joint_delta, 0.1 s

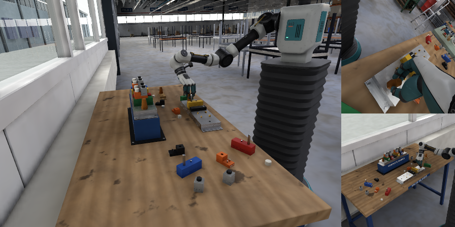R joints 42 29 57 59 -105 -91, 505 -383 944, 0 -1 -100, 10 99 -1, 14, tips 15 29 124, 24 59 125, 6 58 125, -9 41 63, -21 39 58. Torso joints 448. Base. Camera 1407 452 1327, -62 -69 -37, -74 68 -4

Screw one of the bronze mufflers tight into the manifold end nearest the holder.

R454518567530546597486t501514496i498493497m500493497r499500497l501500498 B500500500
